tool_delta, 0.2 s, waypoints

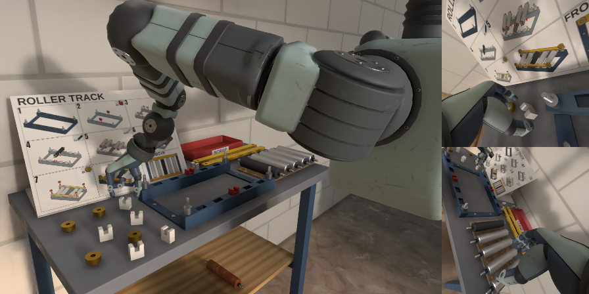R 297 190 949, 0 100 -1, -93 0 36, 59, tips 13 4 104, 18 76 105, 3 75 105, -10 76 102. L -230 332 676, 0 100 -1, 100 0 -9, 31, tips 13 -9 104, 13 -69 106, 6 -37 62, -9 -33 55. Base. Camera 375, 1 29 96, 100 -2 0

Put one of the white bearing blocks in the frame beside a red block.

R500500500500500500501t500500500i500500500m500500500r500500500 L502501509500501501492t500492500i500506500m500500500r500500500 B500500500
